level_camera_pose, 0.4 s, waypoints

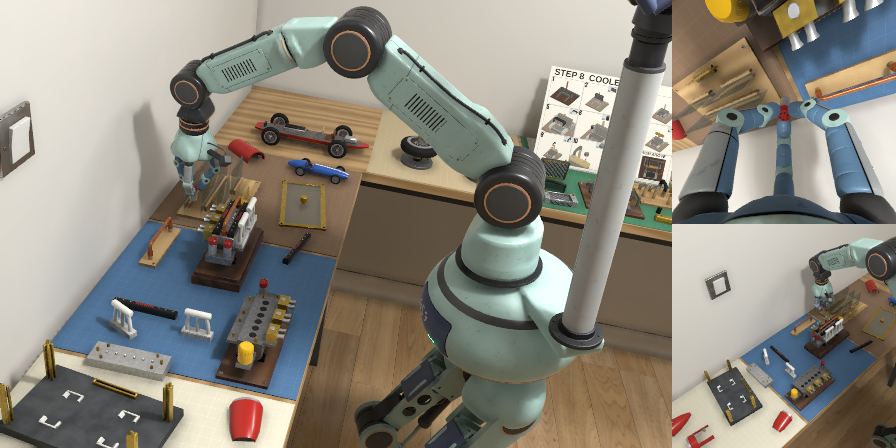R -212 738 1293, -1 99 16, -91 6 -41, 11, tips 0 -14 146, 12 7 146, -11 7 146. Base. Camera 851, 7 52 85, 99 -14 0
R447684573499599516409506459011t500500500i500500500m500500500 B500500500

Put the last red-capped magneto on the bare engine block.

R457671561502599514403506478000t500514493i483490489m517490490 B499500500
